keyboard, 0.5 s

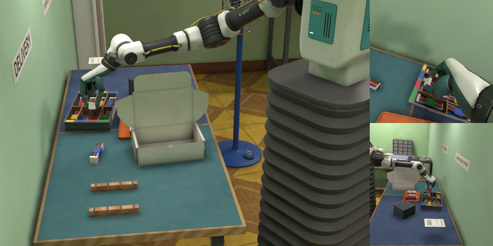R -328 779 1684, -4 97 -25, -100 -2 7, 9, tips 17 30 125, 17 62 126, 7 45 63, -10 43 56, -22 42 51. Base. Camera 881, 0 46 89, 100 1 0

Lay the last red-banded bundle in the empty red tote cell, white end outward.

> a1 f33 w1 q2 j1 x9
